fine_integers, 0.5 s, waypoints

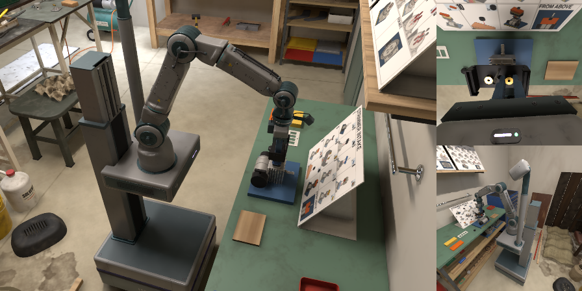R 539 19 178, 0 1 -100, 10 -99 -1, 16. Base. Camera 621 -967 987, -23 74 -63, 96 30 0
53888,1851,17778,-31303,-1625,-12,1582,0,0,0

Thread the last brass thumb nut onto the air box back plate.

53889,1868,17770,-31326,-213,-33,1159,1,7,6
